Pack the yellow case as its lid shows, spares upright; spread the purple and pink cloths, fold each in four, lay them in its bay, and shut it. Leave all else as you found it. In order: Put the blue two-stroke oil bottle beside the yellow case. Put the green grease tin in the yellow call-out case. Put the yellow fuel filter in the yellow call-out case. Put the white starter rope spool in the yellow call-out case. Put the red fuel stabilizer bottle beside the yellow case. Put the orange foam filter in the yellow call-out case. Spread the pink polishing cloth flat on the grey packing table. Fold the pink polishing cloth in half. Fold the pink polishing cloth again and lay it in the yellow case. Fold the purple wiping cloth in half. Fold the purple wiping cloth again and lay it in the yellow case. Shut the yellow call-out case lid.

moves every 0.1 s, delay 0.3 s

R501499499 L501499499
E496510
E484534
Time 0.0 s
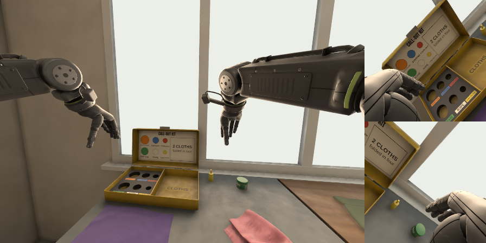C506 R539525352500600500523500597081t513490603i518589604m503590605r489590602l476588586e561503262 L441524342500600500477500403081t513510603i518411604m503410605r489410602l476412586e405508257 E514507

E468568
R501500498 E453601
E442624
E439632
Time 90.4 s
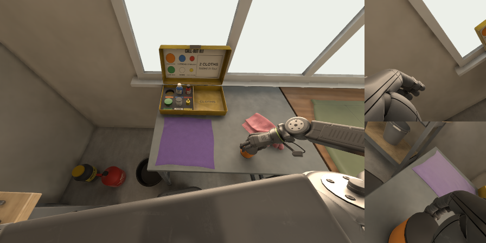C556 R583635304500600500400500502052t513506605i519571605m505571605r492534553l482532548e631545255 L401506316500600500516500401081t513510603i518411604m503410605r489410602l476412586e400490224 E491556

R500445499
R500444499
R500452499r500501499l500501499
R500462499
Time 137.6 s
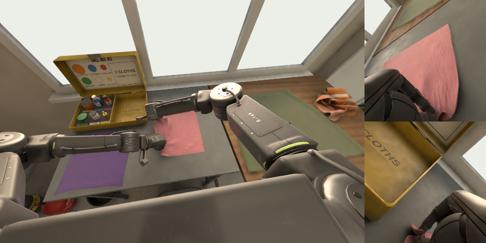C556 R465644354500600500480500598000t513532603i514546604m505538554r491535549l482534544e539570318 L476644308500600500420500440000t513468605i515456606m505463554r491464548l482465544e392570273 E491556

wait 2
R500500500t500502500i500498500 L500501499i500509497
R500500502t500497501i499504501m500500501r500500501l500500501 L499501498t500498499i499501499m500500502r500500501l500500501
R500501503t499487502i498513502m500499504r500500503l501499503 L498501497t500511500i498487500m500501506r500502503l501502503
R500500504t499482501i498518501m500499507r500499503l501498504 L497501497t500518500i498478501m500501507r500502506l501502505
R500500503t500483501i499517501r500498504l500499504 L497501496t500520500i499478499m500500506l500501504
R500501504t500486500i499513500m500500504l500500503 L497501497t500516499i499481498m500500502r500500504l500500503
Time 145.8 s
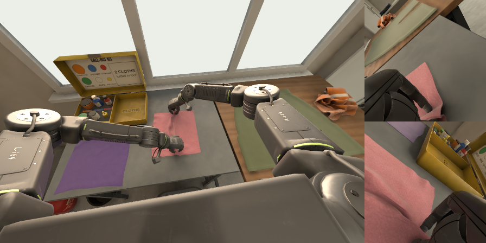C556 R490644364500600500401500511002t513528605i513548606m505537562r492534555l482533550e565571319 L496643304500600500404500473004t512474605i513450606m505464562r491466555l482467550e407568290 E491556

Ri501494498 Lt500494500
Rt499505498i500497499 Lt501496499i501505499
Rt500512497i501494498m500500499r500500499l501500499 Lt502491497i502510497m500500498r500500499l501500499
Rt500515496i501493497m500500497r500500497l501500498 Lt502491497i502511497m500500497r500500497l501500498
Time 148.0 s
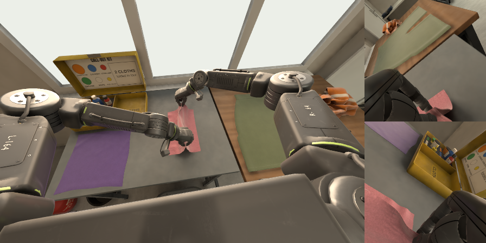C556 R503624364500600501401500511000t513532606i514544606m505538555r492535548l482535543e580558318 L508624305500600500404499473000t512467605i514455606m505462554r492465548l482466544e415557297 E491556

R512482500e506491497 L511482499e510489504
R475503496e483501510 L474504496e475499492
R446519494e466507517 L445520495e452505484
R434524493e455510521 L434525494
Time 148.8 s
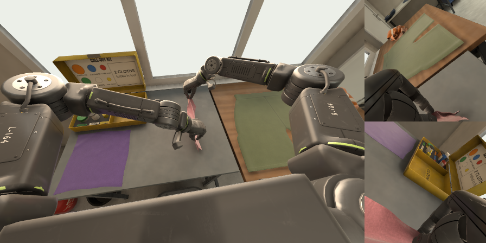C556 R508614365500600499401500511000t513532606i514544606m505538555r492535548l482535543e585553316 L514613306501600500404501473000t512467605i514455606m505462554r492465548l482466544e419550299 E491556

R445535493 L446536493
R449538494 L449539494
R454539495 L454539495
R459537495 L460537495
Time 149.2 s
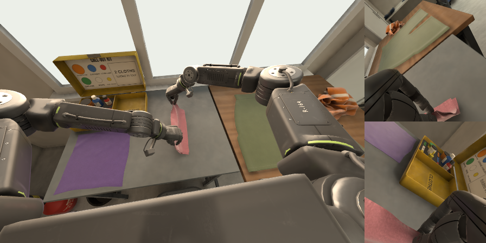C556 R487622363500600499401500511000t513532606i514544606m505538555r492535548l482535543e568557321 L493622304501600500404501473000t512467605i514455606m505462554r492465548l482466544e401553287 E491556

R468531496 L469531496
R477524496 L477524497
R488515498 L487514498
R495507498 L495506499
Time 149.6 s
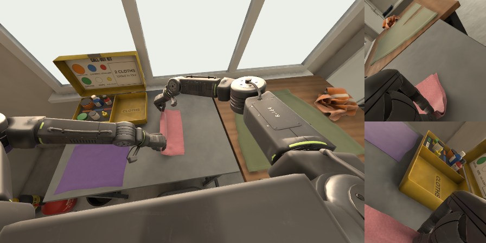C556 R471636361500600499401500510000t513532606i514544606m505538555r492535548l482535543e551567320 L477636302501600500404501473000t512468605i514455606m505462554r492465548l482466544e392556277 E491556

Ri502489496 L500502499500500501500
hold
Ri502489496
L501499499
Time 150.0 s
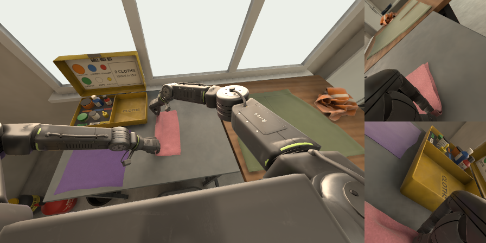C556 R465642360500600500401500511000t513532606i514544606m505538555r492535548l482535543e543572318 L470642301501600500404501473000t512468605i514455606m505462554r492465548l482466544e390557274 E491556

R501499499t500511497i501491497r500500501l500500501 Lt501493498i501506498m500500501r500500501
R501498499t500501498i500500499m500499503l500500502 L501497499t501501499i500498499m500501504l500500501
R501497499t500490499i499513500m500499506r500499505l501498504 Lt501510500i499489500m500500505r500501505l500501505
Rt500487499i499515500m500499507r500499504l500499503 Lt500513500i498486500m500500505r500501503l500502504
Rt500487499i499513499m500499503 Lm500500502l500500501
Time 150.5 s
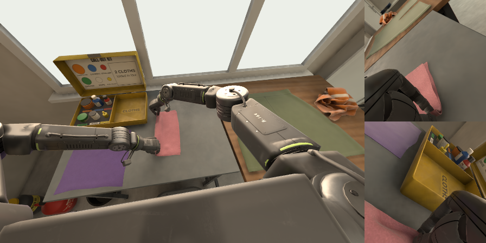C556 R464642360500600500401500511000t513533606i514545606m505538555r492535548l482535544e543572318 L470642301500600500404500473000t512468605i514455606m505462555r492465548l482466544e390557274 E491556

Rt500493499m500500502r500500502l500500501 Lm500500502r500500502l500500501
Ri500501500r500499503l501499503 Lm500500502
Ll501501502
Lr500500502l500500501
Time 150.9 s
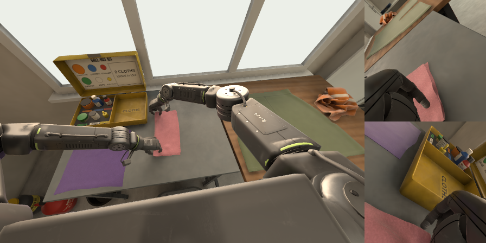C556 R464642360500600500401500511015t513520604i513559605m505536561r492534553l482533547e543572318 L470642301500600500404500473015t512480605i513441605m505463560r492466552l482467548e390557274 E491556

R501497499t500497501i500503500 L501497499t500502500i500499500l500500501
R502486499t500494501i500506500e503489504 L501487499t500506500i500494500
R502474498500501500500 L501474500500498500500r500501501
R507466495500506501500t500497500 L501467504499494499500e491491489
R511466490499512501500 L500467509499488499500e490494487
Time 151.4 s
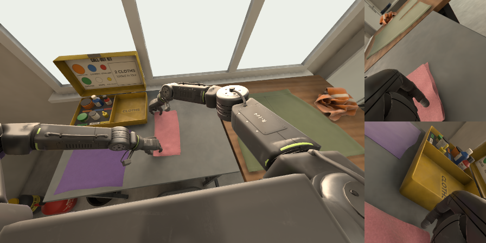C556 R464642360500600500401500511018t513518604i513560606m505536562r492533555l482532550e543572318 L470641301500600500404500473017t512481605i512440606m505463562r492466555l482467550e390557274 E491556

R516476485498517501500 L499477513499483498500
R518488483497520502500 L499488516499479498500
R520497482497521502500 L498497518498478498500
R521500481497521502500 L498500519498477498500
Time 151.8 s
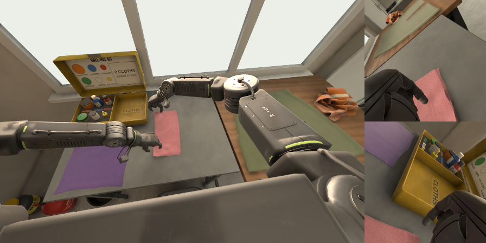C556 R466632359499600500401499517025t513513605i513565606m505536562r492533555l482532550e549563321 L470632303501600499406501467025t512486605i512434606m505463562r492467556l482467550e387554271 E491556

R521500480497522502500e520485500 L498500518498477498500e499510498
R520500479497522503500 L498500517499477497500e502514498
R520500480497522503500 L499500517499478497500e502515498
R519499482497522503500 L499500518499478498500
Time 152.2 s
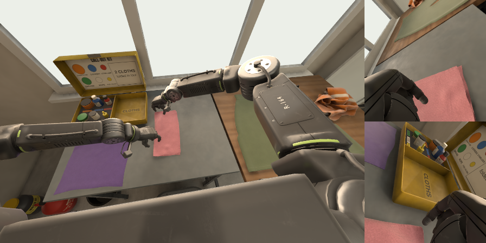C556 R472630354497600498408498540025t513513605i513565606m505536562r492533555l482532550e556551323 L469629309504600497417502445025t512486605i512434606m505463562r492467556l482467550e386557269 E491556

R519499483497522502500 L498500518498478498500
R519500483498523502500 L498500518498477498500
R519500482498522502500 L498500518499477498500
R520500482498522502500 L498500518499477498500
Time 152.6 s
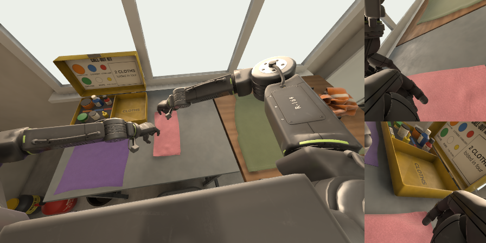C556 R479630347494600496421498562025t513513605i513565606m505536562r492533555l482532550e566553322 L468630315508600497435502424025t512486605i512434606m505463562r492467556l482467550e386562268 E491556

R520500482498522502500e515512494 L498500518499478498500
R520500482498522502500 L498500517498478498500
R518500483498521502500 L498500517499479498500
R516500484498519502500 L499500515499480498500
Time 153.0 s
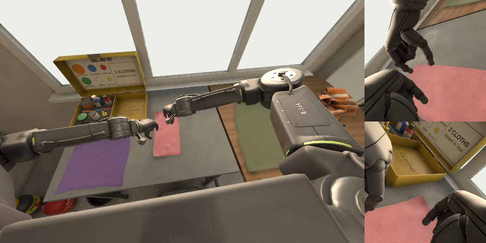C556 R486630341489599495443498582025t513513605i513565606m505536562r492533555l482532550e576560319 L467630323512599497461502408025t512486605i512434606m505463562r492467556l482467550e388567269 E491556

R514500487498515502500e506504497 L499500512499484499500e508505508
R510500490498511501500e502499499 L499500508499488499500e506502507
R506500494e500496501 L499499505
R503500497500503500500
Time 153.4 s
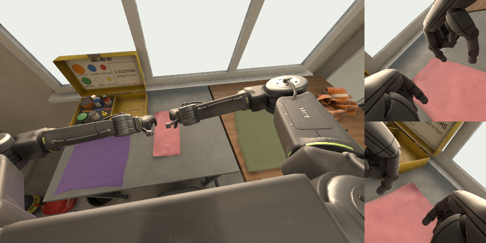C556 R491630336486599496463499593025t513513605i513565606m505536562r492533555l482532550e579563317 L467630328515599498482501402025t512486605i512434606m505463562r492467556l482467550e390570271 E491556

hold
hold
hold
hold
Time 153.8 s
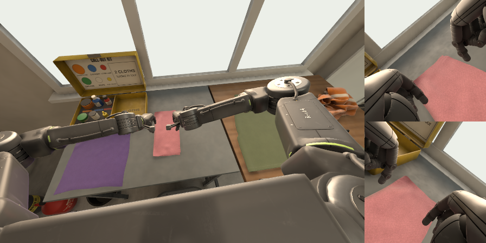C556 R494630334485599496472500596025t513513605i513565606m505536562r492533555l482532550e579563317 L466630331516599499492500400025t512486605i512434606m505463562r492467556l482467550e392570273 E491556

hold
R500500498
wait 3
R494509501499498499500 L502509501
R488519502499496499500 L503519502
R487528503 L504529503
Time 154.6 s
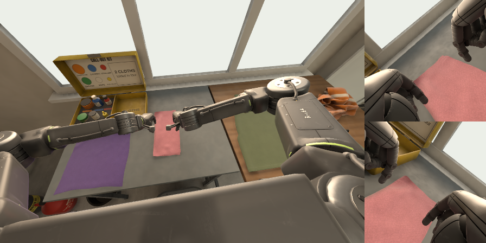C556 R494630333484599496473500596025t513513605i513565606m505536562r492533555l482532550e579563317 L466630331516599499492500400025t512486605i512434606m505463562r492467556l482467550e392570273 E491556

R490530502500497500500 L503531502
R495526500 L502527500m500501501
R499521499e494509499 L501521499
R501514499e496506499 L500514499
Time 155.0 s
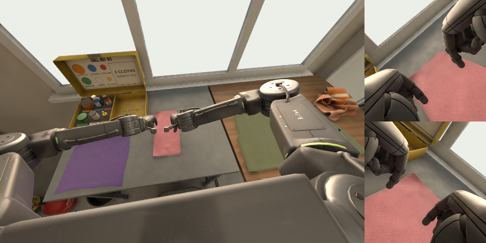C556 R490637334486599494469501595025t513513605i513565606m505536562r492533555l482532550e576566317 L467637332516599498492500400025t512486605i512434606m505463562r492467556l482467550e393573273 E491556

R501509499 L500509499
hold
hold
R500504500 L500504500
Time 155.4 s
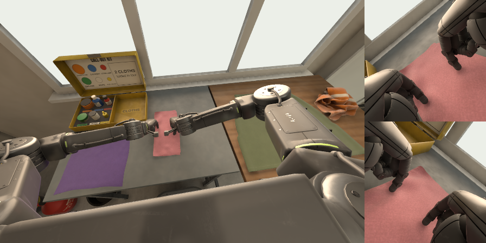C556 R490644334485599494468501595025t513513605i513565606m505536562r492533555l482532550e573570317 L467644332516599499492500400025t512487605i512435605m505464563r492467556l482467550e395578273 E491556

hold
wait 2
Rt500506500i500495500 Lt500495500i500505500
R500503499
Ri500495500 Li500505500
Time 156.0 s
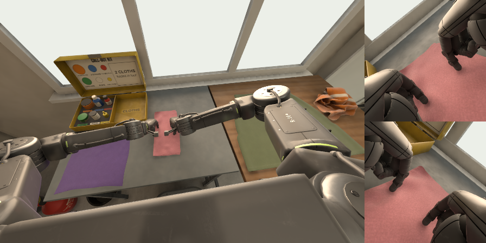C556 R489644335485599495468500595025t513513604i513565605m505536562r492533555l482532550e573571318 L467644333516599499492500400025t512487605i513435605m505464563r492467556l482467550e395578274 E491556

Rt500505500i500494500 Lt500495500i500506500
R501503500t500505500i500494500 Lt500495500
Rt500505500i500494500 Lt500495500i500506500
Rt500505500i500493500 Lt500495500i500506500
Rt500505500i500493500 Lt500494500i500506500
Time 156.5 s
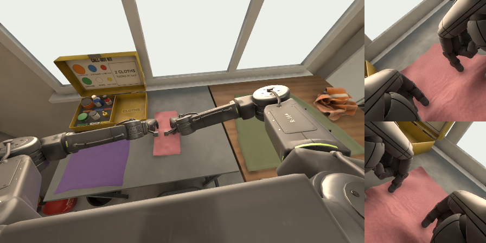C556 R489644335485599495468500595019t513517605i513561606m505536562r492533555l482532550e573571318 L467644333516599499492500400020t513484605i513439606m505464563r492467556l482467550e395578274 E491556

Rt499506500i500492500 Li500507500
Rt499506499i500492499 Lt499494500i500507500
Rt500506499i501491499 Lt499494499i500508499
Rt500505500i501492500 Lt500494499i500502499
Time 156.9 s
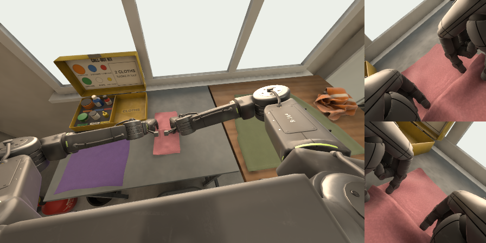C556 R489644335485599495468500595012t513521605i513555606m505536562r492533555l482532550e573571318 L467644333516599499492500400014t513480605i513443606m505464563r492467556l482467550e395578274 E491556

Ri501493499 L499504498t500495499
Rt500504500i500499499 Lt500496500
Rt500506500
Lt499497500
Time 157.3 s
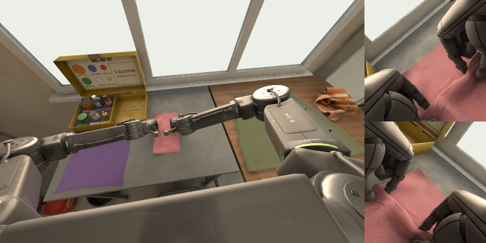C556 R489644335485599495468500595003t513527605i514548606m505536562r492533555l482532550e573571317 L467644333516599499492501400005t513474604i513449605m505464563r492467556l482467550e395578273 E491556

Rt500503500i500499500 Lt499496500
Rt500506498i501493498m500500499l500501499 Lt499496500
Rt500509497i501490497m500500497r500500498l500500498 Lt499495500
Lt499495500
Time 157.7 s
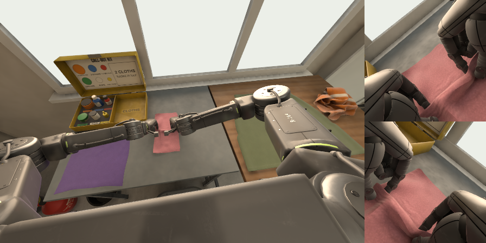C556 R489644335485599494468501595000t513530605i514548606m505536562r492533555l482532550e573571318 L467644333516599499492500400003t513471604i513448605m505464563r492467556l482467550e395578274 E491556

Rm500500497r500500497l500500498 Lt499496499i500503499m500500499r500500499
Rm500500497l501500498 Lt500492497i501509498m500500498r500500498l501500498
Rr500500498 Lt500492497m500500497r500500497
Rm500500497r500500498l500500498 Lm500500497l501500498
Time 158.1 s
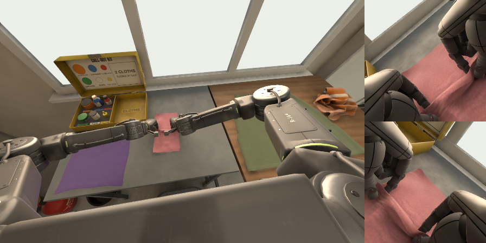C556 R489644335485599494468501595000t513531605i514545605m505537559r492533554l482533548e573571318 L467644333516599499492500400000t513468605i513447605m505464563r492467556l482467550e395578274 E491556

Rr500500498 Lm500500497r500500497l500500498
Li501506498m500500497l500500498
Rm500501499r499501499l500501499 Lr500500498l500500498
Rm500501499 Lm500500497r500500498
R501501500r500501499 L500501499l500499498
R501491500r500501499l500501499 L500492499r500499499
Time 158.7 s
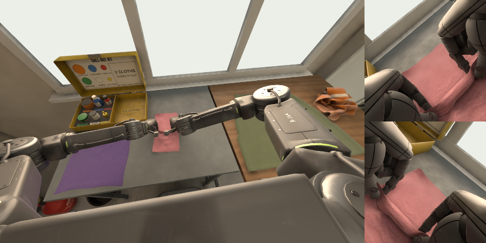C556 R489644335485599494468501595000t513531605i514545605m505537555r492533550l482533545e573571318 L467644333516599499492500400000t514466604i513451605m506464557r492467551l482467546e395578274 E491556

R501479500 L500479499m500499499e496487503
R501466500501500500500r500501499 L500466500r499499499l500499499e493480504
R501458498 L501458499
R502455499e507474504 L501455499r500499499
R503454501e506470504 L503454500r500499499
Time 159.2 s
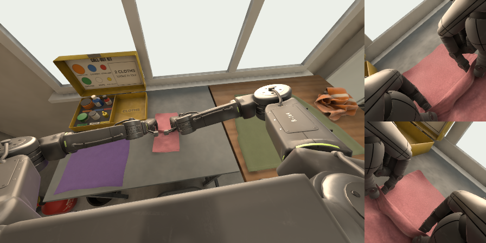C556 R490641335486599494468501595000t513531605i514545605m505538554r492535549l482534544e574569317 L467642332516599499492500400000t514465604i514451605m506463555r492466549l482466544e395577273 E491556

R506453505500499500500 L506453504
R510453509500498500500 L511453508
R516454514 L517454512500499500500
R520458517500497500500 L521458515500498500500e516481523
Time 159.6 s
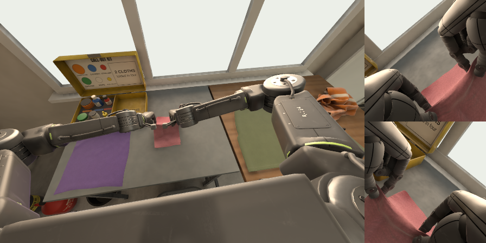C556 R490627335485599495468500595000t513531605i514545605m505538554r492535548l482535544e577561319 L468627332516599499492500400000t514465604i514451605m506463554r492465548l482465544e393569274 E491556

R519467516 L520467515500498500500
R515476513 L517476512500498500500
R509487507 L510487507
hold
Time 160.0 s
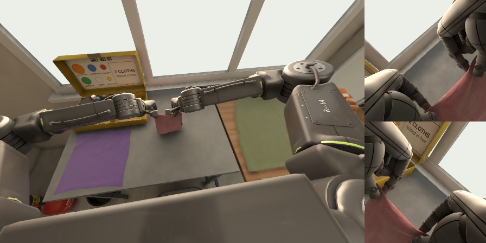C556 R494611339485599495466500594000t513531605i514544605m505538554r492535548l482535544e583550317 L472611336516599499493500400000t514465604i514451605m506463554r492465548l482465543e395562280 E491556

hold
hold
L500499498
hold
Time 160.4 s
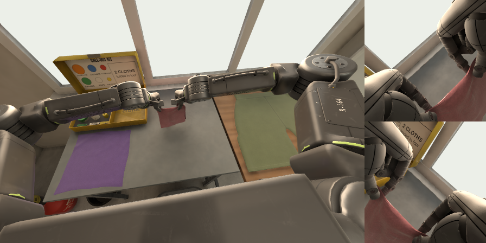C556 R498605343485599495465500594000t513531605i514544605m505538554r492535548l482535544e587547315 L476605339516599499495500400000t514465604i514451605m506463554r492465548l482465543e399560284 E491556

hold
hold
hold
hold
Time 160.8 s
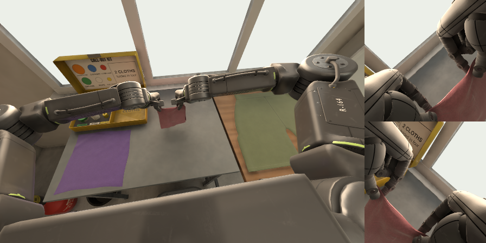C556 R498605343486599495465500594000t513531605i514544605m505538554r492535548l482535544e587547315 L476605339516599499495500400000t514465604i514451605m506463554r492465548l482465543e399560284 E491556

hold
hold
hold
hold
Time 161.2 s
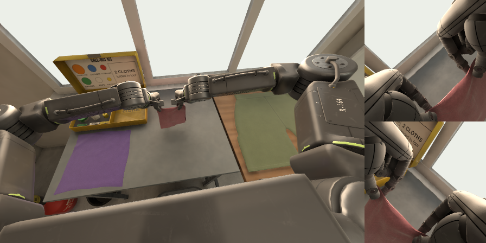C556 R498605343486599495465500594000t513531605i514544605m505538554r492535548l482535544e587547315 L476605339516599499495500400000t514465604i514451605m506463554r492465548l482465543e399560284 E491556

hold
hold
hold
hold
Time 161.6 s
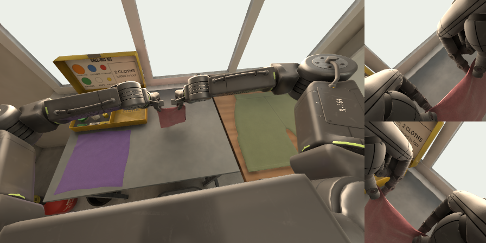C556 R498605343486599495465500594000t513531605i514544605m505538554r492535548l482535544e587547315 L476605339516599499495500400000t514465604i514451605m506463554r492465548l482465543e399560284 E491556

B499504500
B498513500
B495526499
B493539499
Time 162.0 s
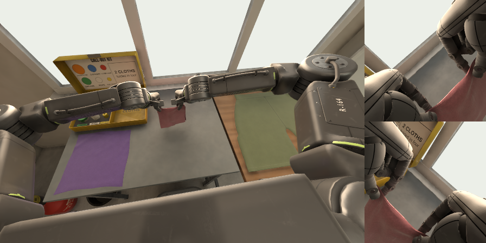C556 R498605343486599495465500594000t513531605i514544605m505538554r492535548l482535544e587547315 L476605339516599499495500400000t514465604i514451605m506463554r492465548l482465543e399560284 E491556

B491550499
B490557499
B488561499
B488563499
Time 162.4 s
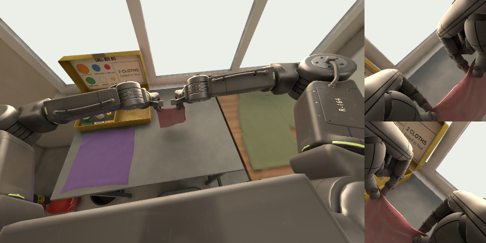C556 R497605342485599494465500594000t513531605i514544605m505538554r492535548l482535544e585547315 L475605339515599499495500400000t514465604i514451605m506463554r492465548l482465543e396560283 E491556

B489561499
B490556498
B491549499
L502500500 B493540499
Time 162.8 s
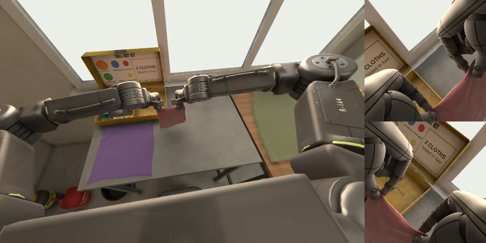C556 R498605343486599495465500594000t513531605i514544605m505538554r492535548l482535544e587547315 L476605339516599499495500400000t514465604i514451605m506463554r492465548l482465543e399560284 E491556

B495528500
B497514500
L504499500500500501500
L504499500
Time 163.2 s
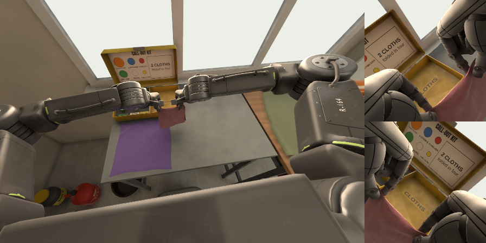C556 R499605343486599495465500594000t513531605i514544605m505538554r492535548l482535544e588547316 L477605339516599499495500400000t514465604i514451605m506463554r492465548l482465543e400560285 E491556

hold
hold
hold
hold
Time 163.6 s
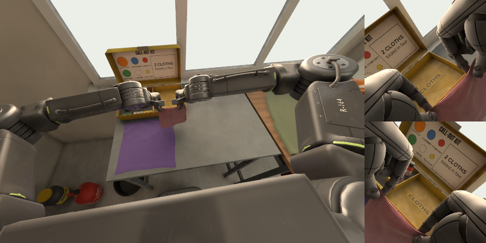C556 R498605343485599495465500594000t513531605i514544605m505538554r492535548l482535544e587547315 L477605339515599499495500400000t514465604i514451605m506463554r492465548l482465543e399560285 E491556

hold
hold
hold
hold
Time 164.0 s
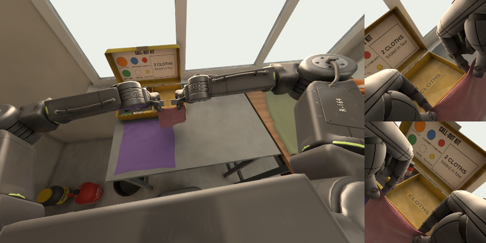C556 R498605343486599495465500594000t513531605i514544605m505538554r492535548l482535544e587547316 L476605339516599499495500400000t514465604i514451605m506463554r492465548l482465543e399560284 E491556

hold
hold
R497503510501500500500 L497503510501500500500
R494507523502500501500 L494507522502500500500
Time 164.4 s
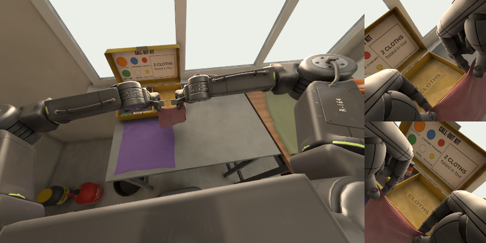C556 R498605343485599495465500594000t513531605i514544605m505538554r492535548l482535544e587547315 L476605339515599499495500400000t514465604i514451605m506463554r492465548l482465543e399560284 E491556

R491511535503499501500 L490511535503499501500
R490513542504499501500 L489512542504499501500
R490513545504500501500e479508508 L490513545505500501500
R492513545505500501500e478506508 L491513544505500500500
